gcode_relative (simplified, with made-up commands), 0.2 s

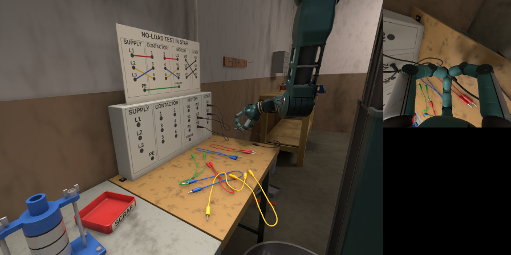R 384 -285 88, 56 8 -83, -83 12 -55, 9, tips 0 -10 134, 11 6 137, -13 8 136. Base. Camera 45 667 381, 55 -79 -27, -82 -57 -4

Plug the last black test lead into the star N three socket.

G91 G1 X20.8 Y11.0 Z25.7 A10.1 B-3.2 C-0.4 S0.0
M100 (thumb) 0.0 -0.7 0.9
M100 (index) -0.5 1.0 -0.5
